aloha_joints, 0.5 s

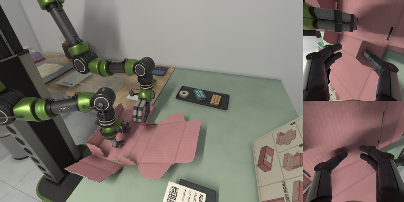R joints -25 9 87 -14 -98 -63, 503 3 29, 10 46 -88, 1 89 46, 29, tips 0 -23 145, 12 23 146, -12 23 147. L joints -5 14 87 4 -96 -86, 562 76 86, 5 -69 -72, 7 72 -69, 53, tips 0 35 145, 12 -36 146, -12 -36 146. Torso joints 701. Base. Camera 818 -402 588, -31 74 -59, 93 36 -4
[-0.086, 0.240, 1.520, 0.063, -1.676, -1.495, 0.42, 0.000, 0.035, 0.145, 0.012, -0.036, 0.146, -0.012, -0.036, 0.146, -0.431, 0.161, 1.520, -0.236, -1.704, -1.108, 0.23, 0.000, -0.023, 0.145, 0.012, 0.023, 0.146, -0.012, 0.023, 0.147, 0.701, 0.000, 0.000, 0.000]

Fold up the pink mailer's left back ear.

[0.087, 0.249, 1.483, 0.174, -1.639, -1.710, 0.44, 0.000, 0.037, 0.145, 0.012, -0.036, 0.146, -0.012, -0.036, 0.146, -0.427, 0.158, 1.501, -0.230, -1.678, -1.107, 0.39, 0.000, -0.043, 0.147, 0.012, 0.022, 0.146, -0.012, 0.023, 0.147, 0.700, 0.000, 0.000, 0.000]
